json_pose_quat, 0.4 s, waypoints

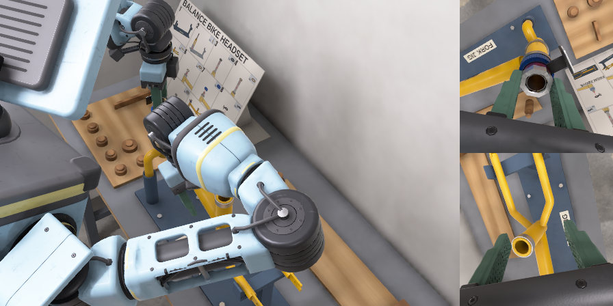R 381 -219 335, 18 -27 -95, -92 31 -26, 65. L 510 62 343, 0 -1 -100, 82 57 -1, 35. Base. Camera -160 -758 1276, 51 46 -73, 68 -73 2
{"right": {"position": [0.381, -0.219, 0.335], "rotation": [0.006, 0.565, -0.808, 0.165], "gripper": 0.065}, "left": {"position": [0.510, 0.062, 0.343], "rotation": [0.002, 0.463, 0.886, -0.004], "gripper": 0.035}, "base": [0.000, 0.000, 0.000]}

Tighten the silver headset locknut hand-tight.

{"left": {"position": [0.511, 0.062, 0.343], "rotation": [0.004, 0.466, 0.885, 0.000], "gripper": 0.049}}
